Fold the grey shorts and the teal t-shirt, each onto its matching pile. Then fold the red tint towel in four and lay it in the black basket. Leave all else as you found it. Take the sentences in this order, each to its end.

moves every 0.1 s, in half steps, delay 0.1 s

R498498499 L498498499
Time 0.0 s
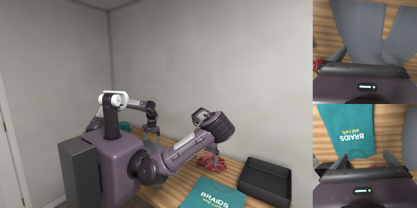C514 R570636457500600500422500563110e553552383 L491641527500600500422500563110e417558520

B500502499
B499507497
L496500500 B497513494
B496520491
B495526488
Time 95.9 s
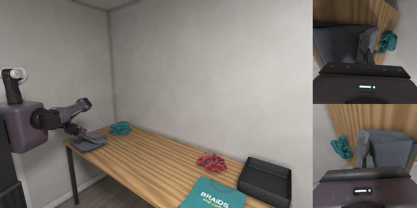C514 R342667600548567557457574449008e363573545 L308668629548567557543426551008e213578570

R485522477e479516503 L482522478
R485524477 L484524479e487524494
R487524478 L484524479e482530491
R485524477 L482526478e484524492
R485524477 L484522479
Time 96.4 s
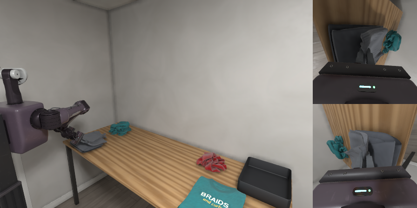C514 R337675594548567557457574449008e357578546 L303676622548567557543426551008e208583568

R488518483 L487518485
R493512487 L490512488
R497506492 L496506491
hold
hold
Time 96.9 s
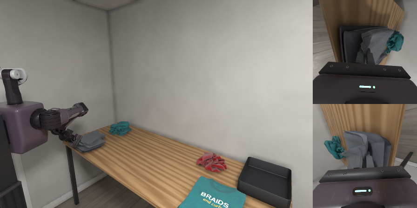C514 R335679591548567557457574449008e354582546 L300680619548567557543426551008e206586567

R502498496500498500500
hold
hold
R497498492 L498498495
R495500488 L493498492
R492502485500502500500e486500502 L491500487
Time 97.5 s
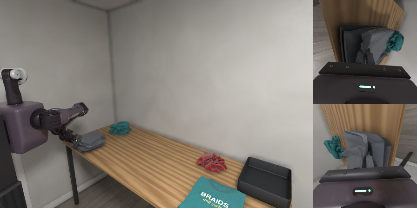C514 R335680590547567557458574448008e354582546 L300680619548567557543426551008e206586567

R490500484e479494503 L489500486502498501500
R495498488 L494498490
R498498495500500500512 L498498495500500500511
R504496500 L504494502500500500500
R508494502500500500523 L504492504500500500523
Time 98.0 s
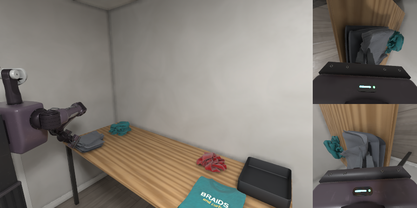C514 R332680588548567557457574448008e351582546 L298680617548567557543426551008e204586566

R507492504 L507490504
R504490502502500501517 L506490501500500500512
R500488500 L503488499
R499488497e490482502 L500488496
R495486488e483478503 L495486488
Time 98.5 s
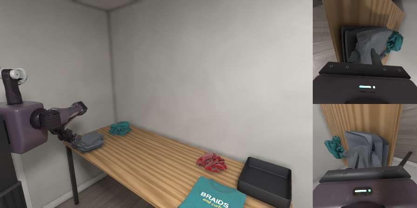C514 R333678589547567557457574449036e353580546 L299678618547567557543426552037e204585566

R488484483e481482502 L488484483
R486482479e476482504 L486484479
R485480477e477482502 L484482479
R483480476e473480500 L485478477e474498485
R482476478e470472498 L485476477e468506479
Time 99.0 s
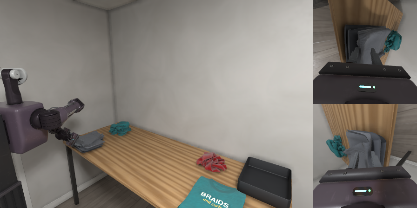C514 R331674586547567558457575449036e347574546 L296674615548567557543426552036e200583564

R483470476e464462496 L481472475
R483468476e470460494 L482466478
R487472480e474470494 L487470480
R492480485e480480495 L492480485
R497490492 L497490492
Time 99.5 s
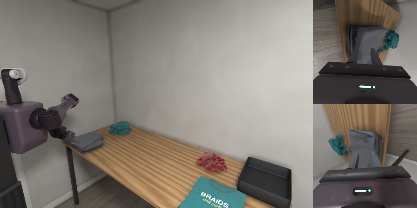C514 R325666579547567558457575449036e338564545 L291666608548567557542426552036e191581558

hold
hold
hold
hold
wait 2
L504498497
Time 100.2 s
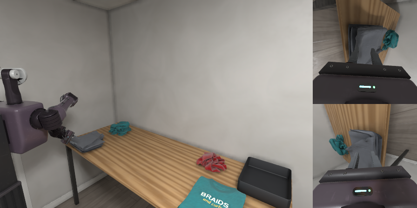C514 R325665579547567557457574449036e337563545 L290665608548567557543426552036e190581557

hold
hold
L501498498
hold
R506494492496498498500 L502496501501502503500
R518490487493492496500 L503494504501506507500
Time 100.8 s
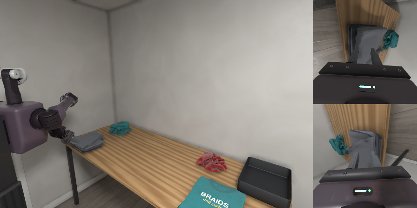C514 R325665579547567557457574448036e337563545 L290665608547567557543426552036e190581557

R532482480489484495504 L504492504500510513503
R545476473484476492500e542442487 L507490508500514518500
R551472470479472492507e540426478 L505490512499516520505
R553470466479472492500e555432474 L504490511498518521500
R551470465479472492509 L503488513498518521500
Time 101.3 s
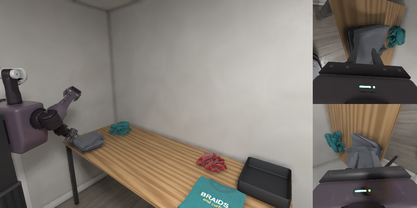C514 R336659573541572556475568431043e346551542 L291663611544574551559434546041e193577560

R553472466480470490500 L504488513500518522500
R552472468480470490500 L505488512500518522505
R553470466479472492500e599466449 L504488511498518521500
R553470466479472492505e621486442 L504488511498518521500
R553472466480472490500e627504434 L505488512499516520500
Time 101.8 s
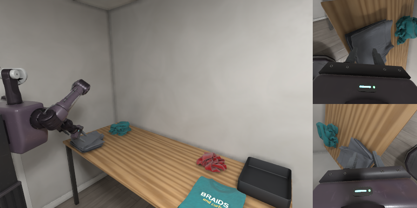C514 R350651564532579551502554416051e369538531 L292661615536583543579449534046e201571564

R553470466479470489503e624518421 L504488513501516521504
R553470466479470489500e615522408 L503488513500518522500
R554472464480472490503e600526403 L503488513498518521500
R553470466480472490500e587532398 L501488512498518521500
R553470466480470490500 L500488513500518522505
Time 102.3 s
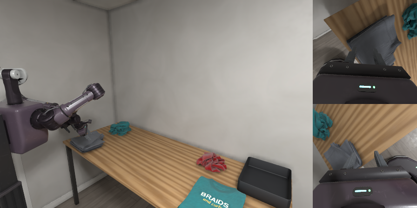C514 R363644556527586544528537411057e401541508 L293658619526589537591464521050e211565568

R551470465478470491500 L502488514501518521500
R551470465479472489505 L502488514499518520500
R551470465480472490500 L500488513498516521500
R553470466480470490503 L500488513500516522504
R553470466479470489500 L500488513501518521500
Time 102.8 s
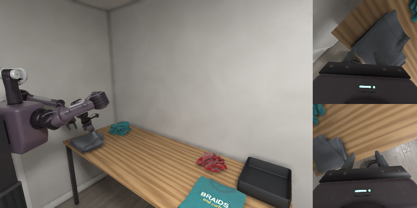C514 R380635546523591533557515419065e416550481 L293655623512594532599487504060e222560571

R547474470480474490500e508520457 L498488513500516518500
R534480477486482493500e500500469 L497490510500512513500
R519486485491488496500e496490482 L499494506500508509500
hold
hold
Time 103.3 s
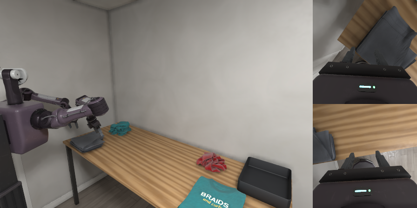C514 R390630540524594525572501430065e419556467 L294653626503595531600500492059e232557571

hold
hold
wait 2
L494500499
hold
hold
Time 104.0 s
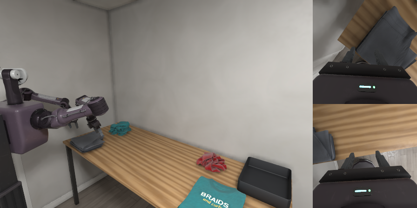C514 R390630540524594525572500430065e419555467 L294653626502595531600500492059e232557571

R496498498
hold
hold
B504498498
B511494494
B519490489
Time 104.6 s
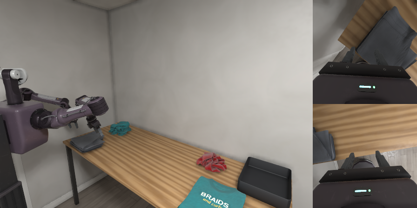C514 R390630540524594525572500430065e419555468 L294653627503595531600500492059e232557572

R504502504 B526486485
B532482481
R503500499 B537479478
B541477475
B544475473
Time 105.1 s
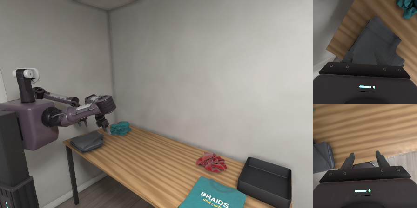C514 R406630547526594523567500426065e431555472 L316653639505595531599500486059e251558588

B546474472
B547474472
B546474473
B544475474
B541477475
